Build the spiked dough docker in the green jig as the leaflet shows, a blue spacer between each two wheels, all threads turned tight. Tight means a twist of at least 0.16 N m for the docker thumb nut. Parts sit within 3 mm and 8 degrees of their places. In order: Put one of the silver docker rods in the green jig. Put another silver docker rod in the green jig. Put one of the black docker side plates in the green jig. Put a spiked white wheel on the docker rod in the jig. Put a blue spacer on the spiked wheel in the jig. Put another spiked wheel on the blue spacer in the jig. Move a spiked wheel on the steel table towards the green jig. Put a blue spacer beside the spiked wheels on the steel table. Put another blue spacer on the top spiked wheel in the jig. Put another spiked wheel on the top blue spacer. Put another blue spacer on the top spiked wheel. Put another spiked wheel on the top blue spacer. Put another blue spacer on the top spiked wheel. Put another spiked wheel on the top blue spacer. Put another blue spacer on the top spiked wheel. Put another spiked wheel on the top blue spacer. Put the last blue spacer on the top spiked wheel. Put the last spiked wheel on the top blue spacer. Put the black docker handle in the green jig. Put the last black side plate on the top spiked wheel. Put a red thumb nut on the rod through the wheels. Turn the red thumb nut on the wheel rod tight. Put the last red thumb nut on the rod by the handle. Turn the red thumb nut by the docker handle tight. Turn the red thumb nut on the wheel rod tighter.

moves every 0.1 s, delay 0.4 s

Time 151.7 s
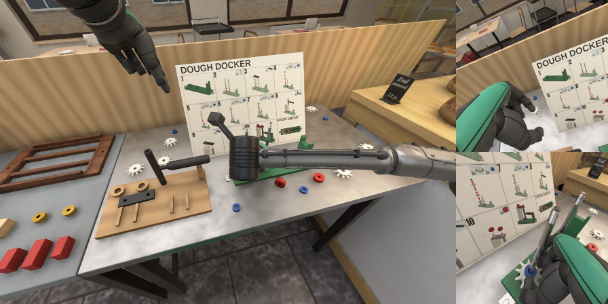C544 R510591333473590533578500562022t517521608i517572608m506544567r490541559l478541552e584541279 L463533341524597510538500407017t515475624i515430626m506457574r490460566l479461559e390518276 E508528

Rr500500502l500500502
hold
Rr500501501l500500501
R500498499r500501501l500501501
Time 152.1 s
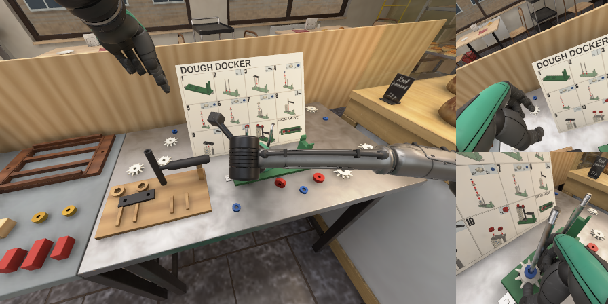C544 R510591333473590533578500562030t516516607i516578607m506543574r490539564l479539557e584541279 L463533341524597510538500407017t515475624i515430626m506457574r490460566l479461559e390518276 E508528

R499491495
R499484489
R498483477
R501487468500501500500e505494498
R518493476500502500500e518494491
R538498490500503500500e533496481
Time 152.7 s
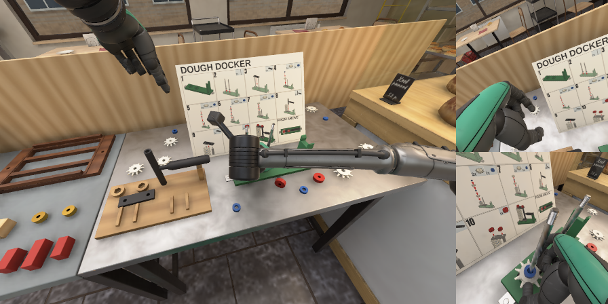C544 R510589332473590533578500562030t516516607i516578608m506543574r490540566l479539559e584539279 L463533341524597510538500407017t515475624i515430626m506457574r490460566l479461559e390518276 E508528

R551500500500504500500e541498474
R555501503499504500500e541497469
R555501505499504500500e539497466
R554500505500504500500e536497463
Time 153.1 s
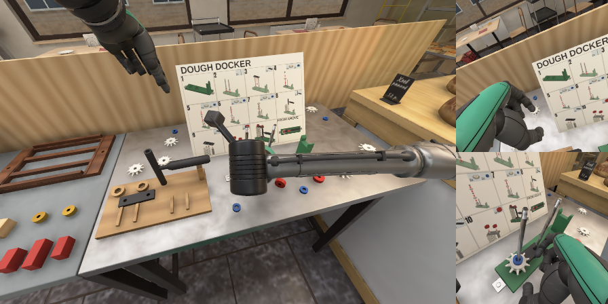C544 R515584322474590534579500561030t516516607i516578608m506543574r490540566l479539559e592538275 L463533342524597510538500407017t515475624i515430626m506457574r490460566l479461559e391518276 E508528

R553501504500504500500e532498462
R554500505501504500500e528498461
R554500508501504499500e524498463
R553500511500504500500e519499466
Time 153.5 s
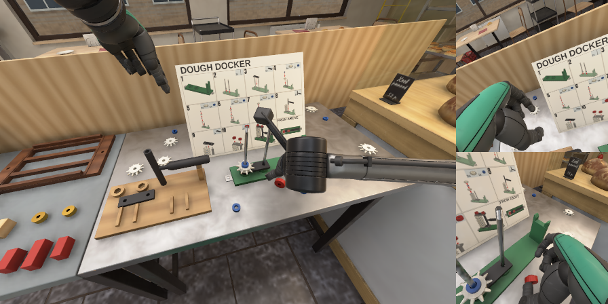C544 R537585324476590535583500556030t516516607i516578608m506543574r490540566l479539559e609537261 L463533342524597510538500407017t515475624i515430626m506457574r490460566l479461559e390518276 E508528

R551500515500504500500e514499472
R550501518500504500500e510500477
R549501522501504500500e505499486
R548500525501504500500
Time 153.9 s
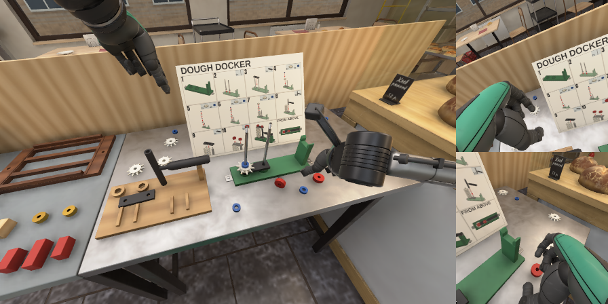C544 R560585326478590537586500552030t516516607i516578608m506543574r490540566l479539559e619536245 L463533342524597510538500407017t515475624i515430626m506457574r490460566l479461559e390518276 E508528

R547500527500504500500
R547500527500504500500
R546500527501504500500
R546501526501504500500
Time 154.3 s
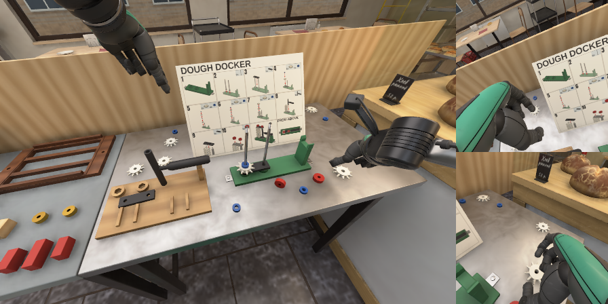C544 R581586335480590538588500547030t516516607i516578608m506543574r490540566l479539559e622535238 L463533342524597510538500407017t515475624i515430626m506457574r490460566l479461559e390518276 E508528

R544504526501505499500
R540508524501505499500e495500512
R526516516
R513521508
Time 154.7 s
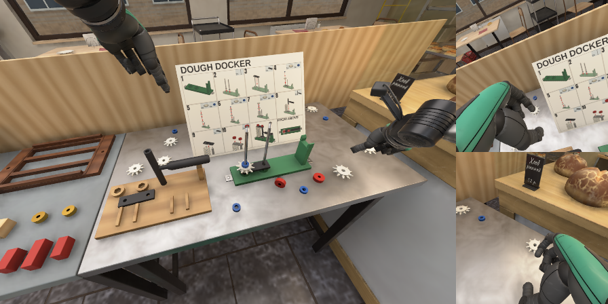C544 R602586346481590539591501542030t516516607i516578608m506543574r490540566l479539559e622536239 L463533341524597510538500407017t515475624i515430626m506457574r490460566l479461559e390518276 E508528

R504516502
hold
hold
R499500500
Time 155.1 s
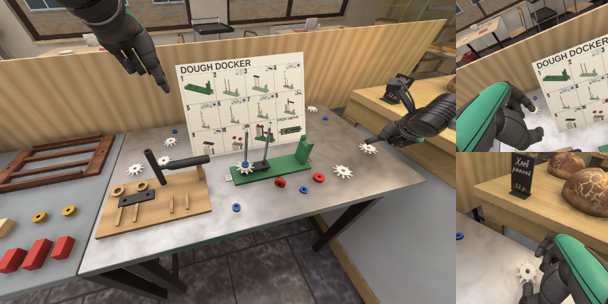C544 R616591354484590540593500538030t516516607i516578608m506543574r490540566l479539559e620537243 L463533341524597510538500407017t515475624i515430626m506457574r490460566l479461559e390518276 E508528

R500501501
R502508504
R505515506
R504517505
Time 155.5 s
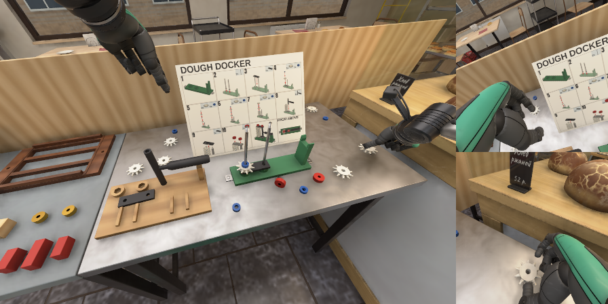C544 R617593354484590541593500537030t516516607i516578608m506543574r490540566l479539559e620538243 L463533341524597510538500407017t515475624i515430626m506457574r490460566l479461559e390518276 E508528

R502514502
R500509500
hold
hold
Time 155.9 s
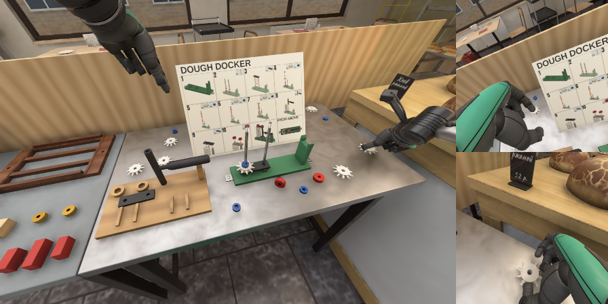C544 R618598356484590540593500537030t516516607i516578608m506543574r490540566l479539559e619540245 L463533341524597510538500407017t515475624i515430626m506457574r490460566l479461559e390518276 E508528

hold
hold
Rt500502500i500497500
Rt501508499i501492500
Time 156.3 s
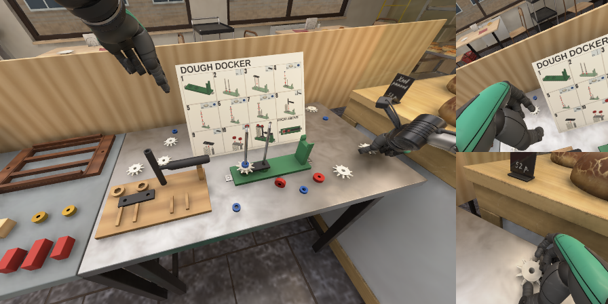C544 R618601357484590541593500537030t516516607i516578608m506543574r490540566l479539559e619540245 L463533341524597510538500407017t515475624i515430626m506457574r490460566l479461559e390518276 E508528

Rt502510500i501491500
Rt500502499i500498499
Rt500497500i500499500
Rt500499500i500496500
hold
Rt500504500
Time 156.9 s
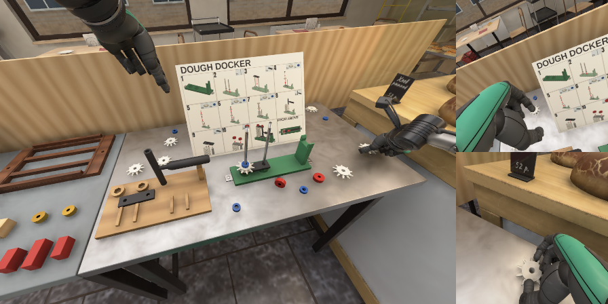C544 R618601357484590541593500537018t517524607i517570608m506543574r490540566l479539559e619540245 L463533341524597510538500407017t515475624i515430626m506457574r490460566l479461559e390518276 E508528

Rt500502500i500500501
Rt500503499i500498499
Rt500505498i501495498m500500497r500500497l500500498
Rt500506498i501493497l501500497
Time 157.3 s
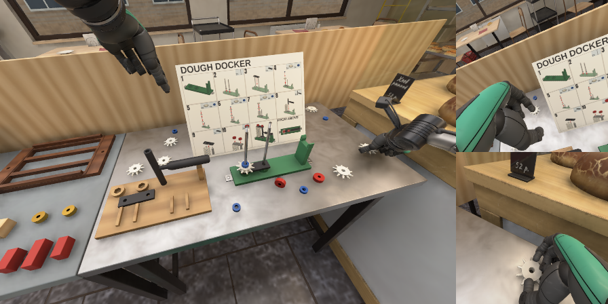C544 R618601357484590541593500537018t517523607i517568608m506543574r490540566l479539559e619540245 L463533341524597510538500407017t515475624i515430626m506457574r490460566l479461559e390518276 E508528

R500498499m500500497r500500497
R499490499m500500497r500500497l501501498
R497480500m500500497r500500497l500500498
R486475499500498500500m500500497r500500497l500500498
R473475498500496500500m500500497r500500497l500500498e501490499
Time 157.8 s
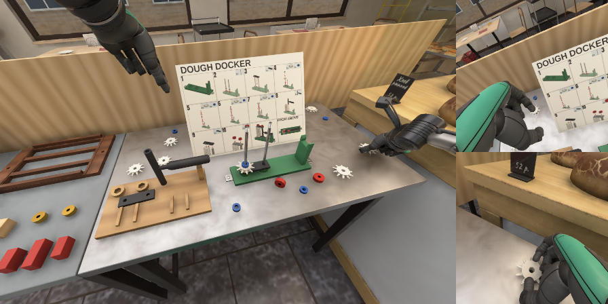C544 R618601356484590541593500537017t517524607i517568608m506543571r490540563l479539557e619540245 L463533341524597510538500407017t515475624i515430626m506457574r490460566l479461559e390518276 E508528

R462476497500495500500e499490503
R456476497500494500500m500500497r500501498l500501498e498492505
R452475497500494500500e496493508
R452475497499494501500e495493510
